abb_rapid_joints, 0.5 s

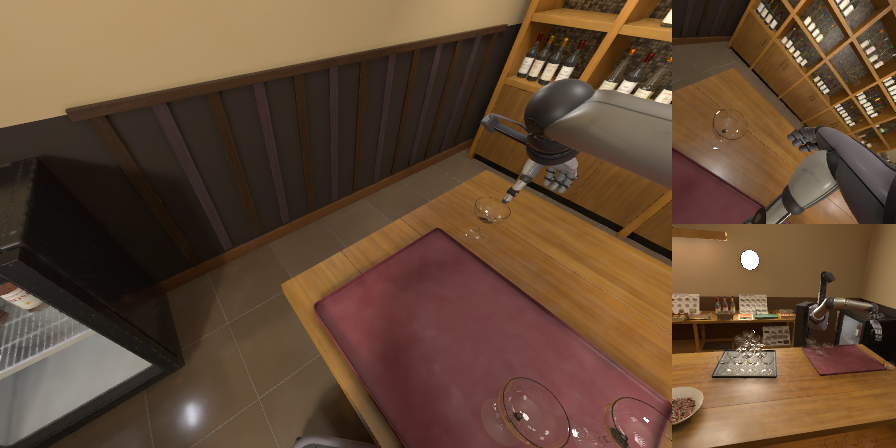R joints 146 39 35 84 -86 -80 87, 559 -306 1184, 0 0 -100, 52 -85 0, 81, tips 12 -19 99, 17 97 100, 4 98 101, -11 98 97. Torso joints 826. Base. Camera 131 8 1499, 68 9 -72, 13 -99 0
MoveAbsJ [145.6,38.7,34.8,84.4,-85.6,-79.9,86.6], vmax, fine, tool0;
g_MoveTo 80.6;
Set_thumb [12.4,-18.6,99.2];
Set_index [17.4,96.7,99.6];
Set_middle [3.6,97.8,100.6];
Set_ring [-10.5,98.2,97.4];
Set_torso [825.8];
Set_base [0.0,0.0,0.0];

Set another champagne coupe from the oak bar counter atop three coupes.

MoveAbsJ [145.7,38.9,34.7,84.5,-85.7,-79.8,86.6], vmax, fine, tool0;
Set_thumb [12.3,-18.6,98.8];
Set_index [17.4,97.6,99.6];
Set_ring [-10.5,98.6,97.4];
Set_base [7.2,12.3,11.6];
